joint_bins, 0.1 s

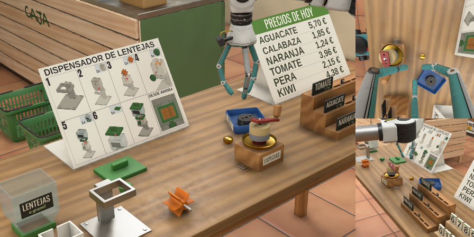R joints 99 32 -86 77 -88 97 -101, 614 -113 176, -1 0 -100, 83 -56 -1, 43, tips 0 -28 200, 24 14 200, -24 14 199. Torso joints 292. Camera -355 1088 818, 65 -63 -43, -71 -71 -3

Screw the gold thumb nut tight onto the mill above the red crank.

122 125 126 123 124 121 108 63 128 128 128 128 128 128 128 128 128 128
